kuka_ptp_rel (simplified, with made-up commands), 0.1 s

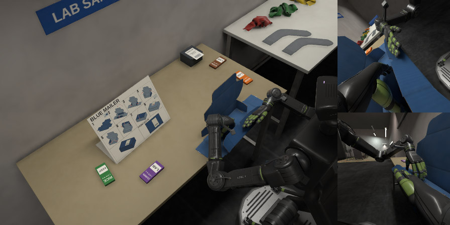R joints 15 28 -16 109 98 -85 -18, 317 -70 867, -51 51 -69, 43 85 31, 30, tips 55 104 74, 27 143 96, 5 153 102, -17 142 101, -30 121 87. L joints 46 31 -42 101 79 -83 -37, 443 74 865, 2 -3 -100, -6 100 -3, 96, tips 16 13 122, 21 -106 124, 5 -106 125, -13 -107 121, -28 -105 102. Torso joints 368. Base. Camera -116 914 2186, 51 -41 -76, -68 -73 -7

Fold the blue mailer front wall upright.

R: PTP_REL {A1 0.38, A2 0.36, A3 0.40, A4 1.49, A5 0.52, A6 -0.14, A7 1.71}
R: SET_little({little_x 0.0, little_y -1.4, little_z 0.5})
L: PTP_REL {A1 -0.03, A2 0.03, A3 0.00, A4 0.13, A5 -0.03, A6 0.01, A7 0.07}
L: GRIP(89.5)
L: SET_middle({middle_x -1.1, middle_y -0.5, middle_z -0.4})
